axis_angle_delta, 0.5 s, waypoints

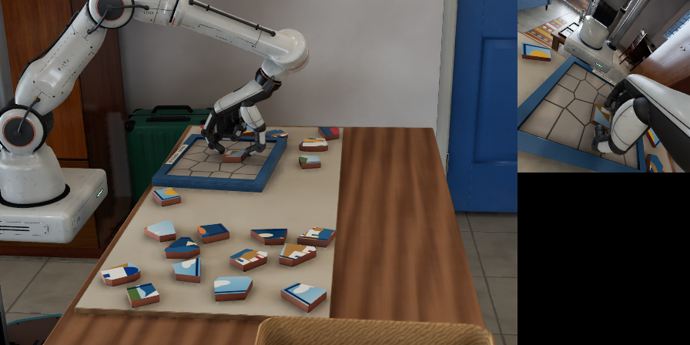R 548 121 40, -1 -1 -100, -98 20 1, 31, tips 23 30 158, 23 103 160, 9 61 105, -14 57 92, -31 56 83. Base. Camera 847 -1635 697, -13 92 -37, 99 12 -3

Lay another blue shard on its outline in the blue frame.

position: -3.2 -14.5 2.6; rotation: -0.01 -0.02 1.00 17.7; gripper: 3.1; thumb: 0.0 0.0 0.0; index: 0.0 0.0 0.0; middle: 0.0 0.0 0.0; ring: 0.0 0.0 0.2; little: 0.0 -0.1 0.2
